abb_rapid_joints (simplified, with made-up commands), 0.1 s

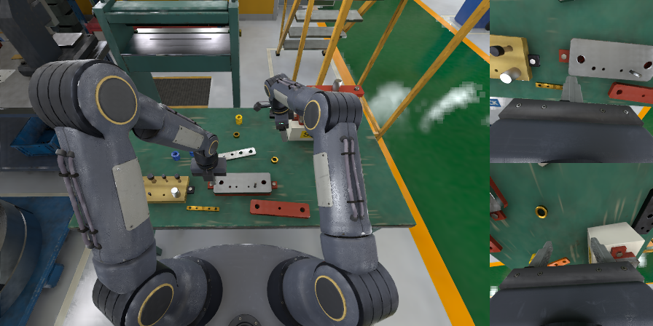R joints -13 67 -10 51 -27 71 115, 636 -166 119, -2 -26 -97, 100 -8 0, 76. L joints -25 41 -14 114 -19 32 31, 410 117 98, 0 0 -100, 1 -100 0, 0. Torso joints 582. Base. Head 0 56. Camera 45 0 764, 56 0 -83, 0 -100 0
T_ROB_R: MoveAbsJ [-13.4,66.8,-9.8,51.3,-26.9,71.5,114.6], v10, fine, tool0;
T_ROB_R: g_MoveTo 76.0;
T_ROB_L: MoveAbsJ [-24.7,40.8,-14.2,113.5,-19.1,32.5,30.5], v10, fine, tool0;
T_ROB_L: g_MoveTo 0.0;
Set_torso [582.1];
Set_base [0.0,0.0,0.0];
Set_head [0.0,56.1];

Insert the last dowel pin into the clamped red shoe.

T_ROB_L: MoveAbsJ [-17.7,36.6,-15.4,116.1,-20.9,31.6,23.6], v300, fine, tool0;
